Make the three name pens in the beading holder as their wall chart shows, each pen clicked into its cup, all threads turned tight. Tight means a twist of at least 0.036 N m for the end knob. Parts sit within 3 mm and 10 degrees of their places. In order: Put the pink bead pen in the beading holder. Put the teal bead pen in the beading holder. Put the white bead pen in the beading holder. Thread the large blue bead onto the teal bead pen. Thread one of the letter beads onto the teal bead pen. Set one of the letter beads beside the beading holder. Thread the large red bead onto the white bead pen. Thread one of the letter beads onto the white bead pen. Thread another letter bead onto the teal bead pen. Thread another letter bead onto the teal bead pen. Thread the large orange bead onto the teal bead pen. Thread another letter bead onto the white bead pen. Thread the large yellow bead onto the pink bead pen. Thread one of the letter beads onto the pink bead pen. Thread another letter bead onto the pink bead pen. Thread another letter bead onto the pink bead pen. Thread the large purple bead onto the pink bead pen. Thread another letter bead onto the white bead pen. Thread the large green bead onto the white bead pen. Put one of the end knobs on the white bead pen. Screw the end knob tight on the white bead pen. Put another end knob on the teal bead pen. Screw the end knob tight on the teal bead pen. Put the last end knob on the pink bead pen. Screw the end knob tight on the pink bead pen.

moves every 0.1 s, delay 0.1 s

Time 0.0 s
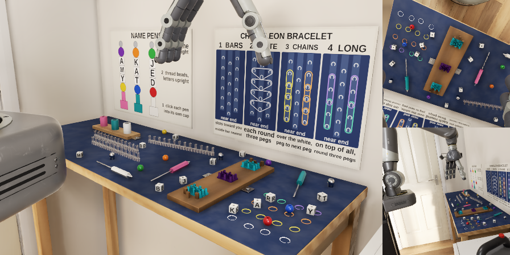C515 R510509409500600500408500539153t500408676i530590678m500590678r470590678e443402347

hold
Ri500503499r500503499
Ri500513494r500513494
Ri500520490r500520490
Ri500528483r500528483
Ri500522485r500522485
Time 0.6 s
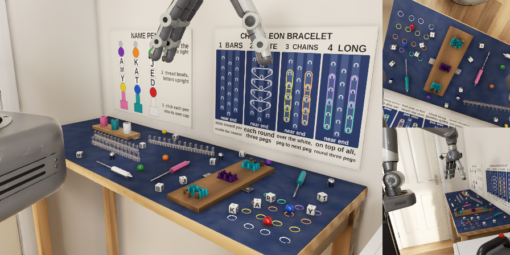C515 R510509409500600500408500539153t500408676i530606671m500590678r470606671e443402347

Ri500512491r500512491
Ri500506495r500506495
Ri500503497r500503497
hold
R498506499500501500500i500503498r500503498
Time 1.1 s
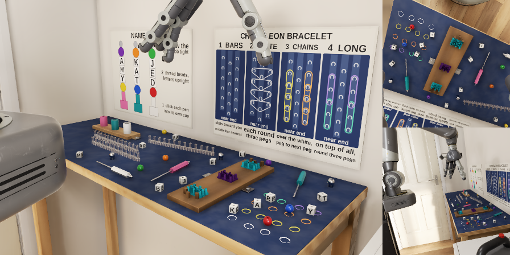C515 R510509409500600500408500539153t500407676i530622659m500590678r470622659e443402347

R494514496499503500500i500504496r500504496
R487528493498505501500i500503497r500503497
R481542490497507502500i500501499r500501499
R479550487497509502500
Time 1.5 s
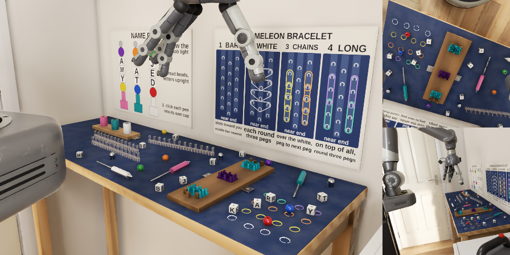C515 R506518407499600498410500544153t500407676i530625657m500590678r470625657e444402348

R478551487497510502500
R481543488497508501500
R487530492498505501500
R493516495
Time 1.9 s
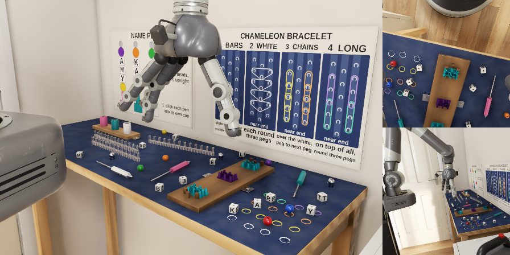C515 R498539402496600493417501556153t500407676i530625657m500590678r470625657e448403354

R497506497500501500500
hold
hold
hold
B500500503
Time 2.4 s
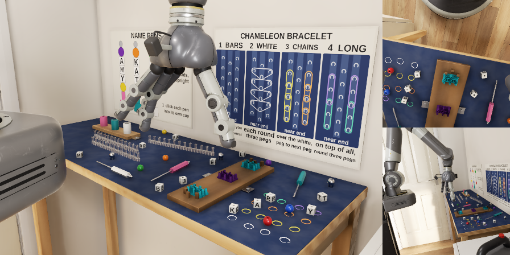C515 R496541401496600493418501557153t500407676i530625657m500590678r470625657e449404356

B500500509
B500500518
B500500528
R499500501 B500500537
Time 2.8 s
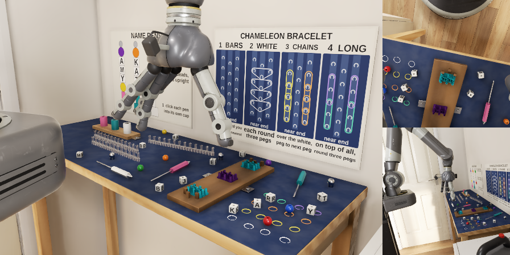C515 R494541402496600493416500555153t500407676i530625657m500590678r470625657e448404356

B500500545
B500500553
B500500560
B500500565
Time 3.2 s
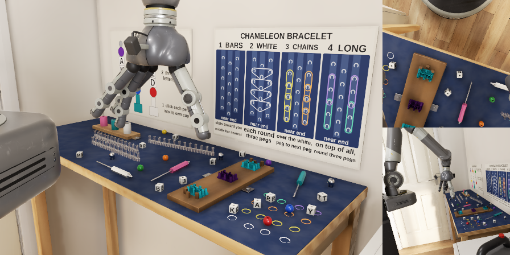C515 R483541411497600492410500543153t500407676i530625657m500590678r470625657e443404359

B500500569
B500500574
R499500500 B500500577
B500500579
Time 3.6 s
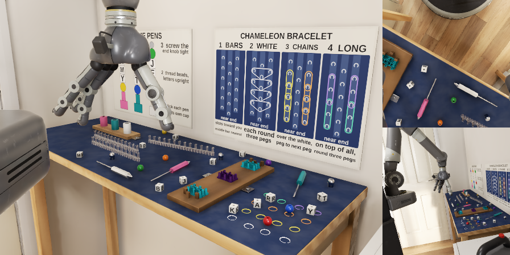C515 R463541421498600492403500523153t500407676i530625657m500590678r470625657e436404361

B500500580
B500500580
B500500579
B500500576
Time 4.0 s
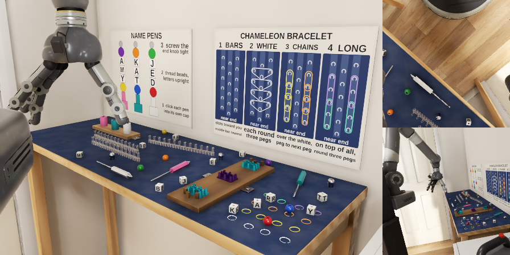C515 R438541426501600491400501498153t500407676i530625657m500590678r470625657e426404362

B500500573
B500500568
B500500562
B500500556
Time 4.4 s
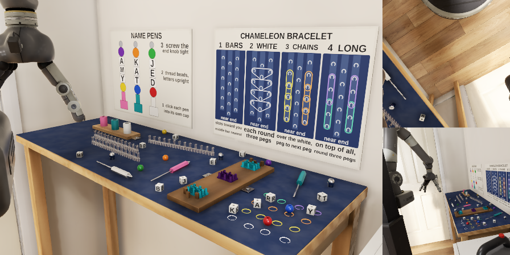C515 R415541426503600492403501476153t500407676i530625657m500590678r470625657e418404361

B500500549
B500500541
R501500501 B500500533
B500500524
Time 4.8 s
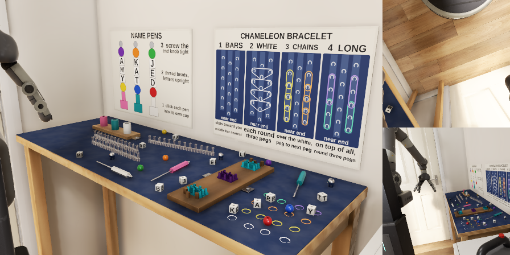C515 R399541423504600492408501461153t500407676i530625657m500590678r470625657e412404359

B500500515
R501499500
B506500500
B516500498
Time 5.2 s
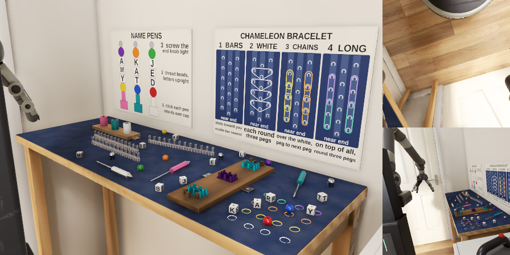C515 R394541422504600493410501457153t500407676i530625657m500590678r470625657e410404358

B527500497
B537500496
B546500495
B554500495
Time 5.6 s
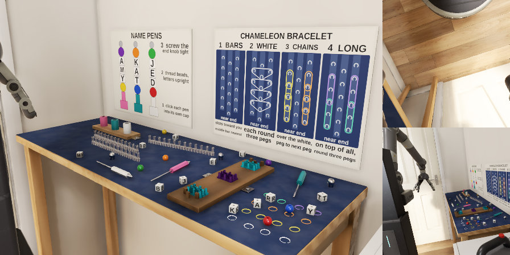C515 R389541431504600493410500457153t500407676i530625657m500590678r470625657e404404367

B560500494
B563500494
B564499493
B564499493
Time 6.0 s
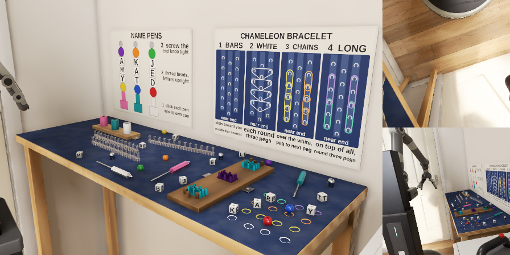C515 R375541452504600492409500459153t500407676i530625657m500590678r470625657e389404388

B562500496
B557500497
B551500495
R501500499 B543500495
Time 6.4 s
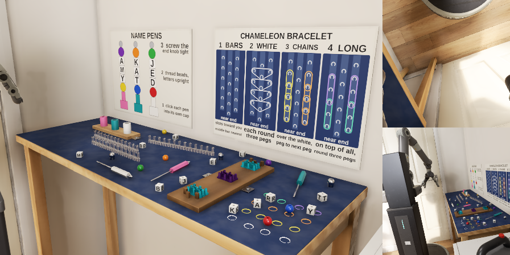C515 R360541475504600492408501460153t500407676i530625657m500590678r470625657e374404410

B533500496
B523500498
B512500499
B503500498
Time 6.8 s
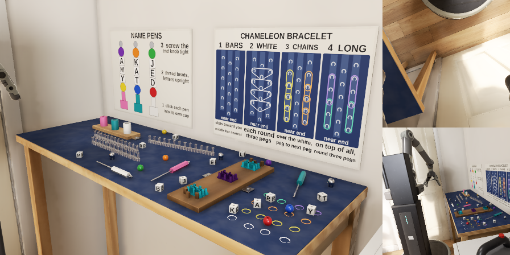C515 R353542488504600492408500461153t500407676i530625657m500590678r470625657e365404423

B499500492
B499500484
B499500475
B499500467
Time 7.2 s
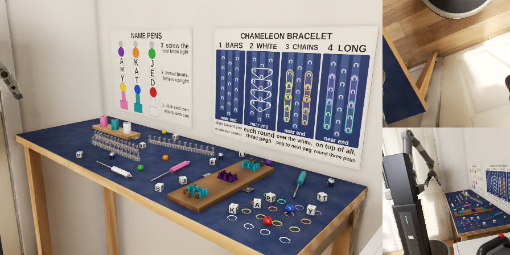C515 R355541488504600492407501464153t500407676i530625657m500590678r470625657e366404424

R501500500 B499500460
B499500453
B499500446
B499500440
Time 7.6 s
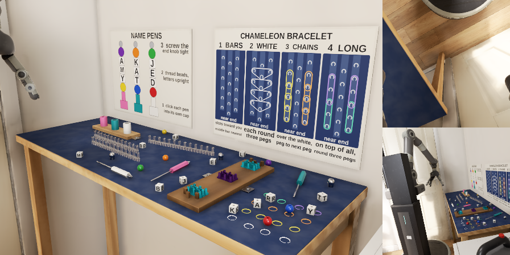C515 R368541491503600492403501475153t500407676i530625657m500590678r470625657e370404425

R501499500 B499500436
B499500431
B499500426
B499500423
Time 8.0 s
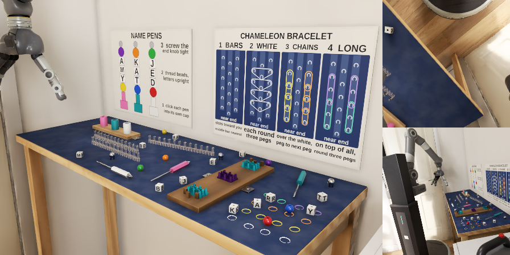C515 R388541491501600491400500495153t500407676i530625657m500590678r470625657e378404426

B499500421
B499500420
B498500419
B498500419
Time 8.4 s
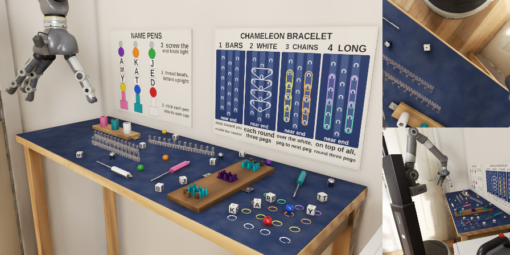C515 R413541485499600491402500519153t500407676i530625657m500590678r470625657e388404425

R500500499 B499500420
B499500422
B499500425
B499500428
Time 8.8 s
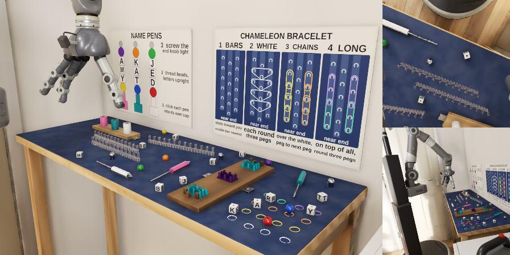C515 R436541474497600492409500542153t500407676i530625657m500590678r470625657e397404422

R500500500 B499500432
B499500437
B499500444
B499500450
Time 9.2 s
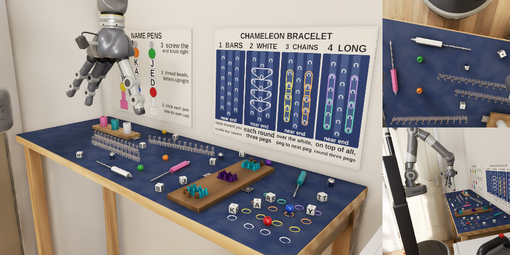C515 R453541460495600493420500560153t500407676i530625657m500590678r470625657e404404417

B499500456
B499500463
R499500501 B499500471
B500500479
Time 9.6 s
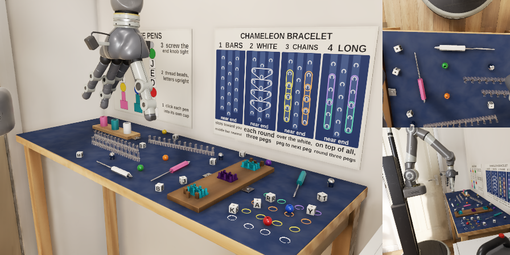C515 R462541449494600494429500571153t500407676i530625657m500590678r470625657e407404413

B500500487
B500500494
hold
hold
